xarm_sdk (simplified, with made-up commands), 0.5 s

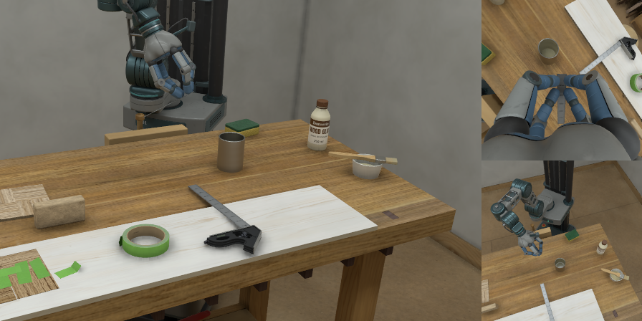R 551 251 1117, 7 55 -83, 84 -48 -25, 17, tips 0 -18 157, 19 0 158, 0 18 158, -19 0 158. Camera 2075 780 1631, -89 -21 -40, -26 96 7
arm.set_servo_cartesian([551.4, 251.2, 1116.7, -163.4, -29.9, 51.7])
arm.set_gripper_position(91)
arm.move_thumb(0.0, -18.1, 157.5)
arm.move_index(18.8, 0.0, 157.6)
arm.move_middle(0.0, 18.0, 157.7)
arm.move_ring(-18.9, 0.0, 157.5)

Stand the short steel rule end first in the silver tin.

arm.set_servo_cartesian([538.2, 359.6, 1127.4, -144.8, -36.4, 26.5])
arm.set_gripper_position(14)
arm.move_thumb(0.0, -7.1, 152.5)
arm.move_index(1.8, 0.0, 148.9)
arm.move_middle(0.0, 1.1, 148.9)
arm.move_ring(-1.9, 0.0, 148.8)
